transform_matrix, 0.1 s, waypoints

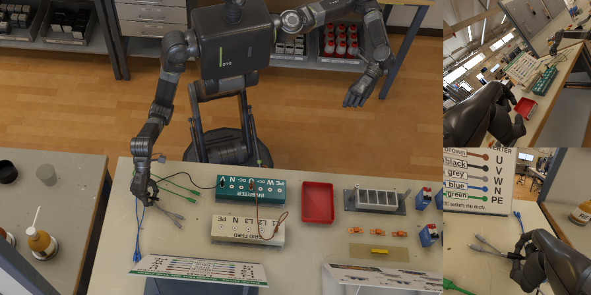R 450 -430 38, 29 31 -91, 73 -68 0, 0, tips 17 34 106, 22 55 109, 7 45 63, -10 43 56, -22 41 51. L 357 350 252, 24 -35 -90, -52 74 -43, 10, tips 17 -29 106, 17 -65 108, 6 -43 74, -10 -40 66, -21 -39 60. Base. Camera 1291 -405 1716, -51 15 -85, 26 97 1
right matrix: 0.617 0.733 0.287 0.450 0.664 -0.680 0.311 -0.430 0.423 -0.001 -0.906 0.038; gripper: 0.000; thumb: 0.017 0.034 0.106; index: 0.022 0.055 0.109; middle: 0.007 0.045 0.063; ring: -0.010 0.043 0.056; little: -0.022 0.041 0.051
left matrix: -0.819 -0.520 0.242 0.357 -0.573 0.740 -0.351 0.350 0.003 -0.426 -0.905 0.252; gripper: 0.010; thumb: 0.017 -0.029 0.106; index: 0.017 -0.065 0.108; middle: 0.006 -0.043 0.074; ring: -0.010 -0.040 0.066; little: -0.021 -0.039 0.060
base: 0.000 0.000 0.000

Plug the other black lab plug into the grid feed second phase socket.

right thumb: 0.018 0.042 0.103; index: 0.021 0.043 0.103; little: -0.021 0.041 0.051
left matrix: -0.817 -0.523 0.242 0.357 -0.576 0.740 -0.346 0.351 0.002 -0.422 -0.907 0.251; gripper: 0.012; index: 0.018 -0.065 0.108; middle: 0.006 -0.043 0.073; little: -0.021 -0.039 0.059
base: 0.000 0.000 0.001
